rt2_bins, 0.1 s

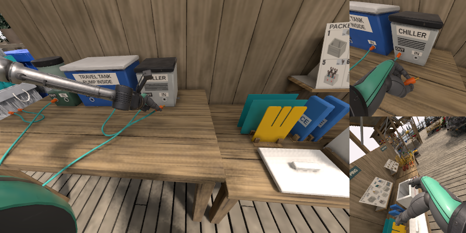R 330 -397 529, 92 -1 -39, -5 -100 -7, 96, tips 15 -12 123, 21 106 124, 4 106 125, -13 107 122, -28 104 102. L 556 278 116, 46 -43 -77, -65 -76 3, 6, tips 16 -33 124, 16 -61 125, 7 -46 62, -11 -43 56, -22 -42 51. Base. Head 20 30. Camera 157 31 424, 72 30 -62, 34 -94 -6

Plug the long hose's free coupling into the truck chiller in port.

0 128 128 128 128 128 128 0 128 128 128 128 128 128 128 128 128 128 128 128 128 128 128 135 130 127 129 129 142 255 128 128 128 128 128 128 128 128 128 128 128 128 128 128 128 128 128 128 128 128
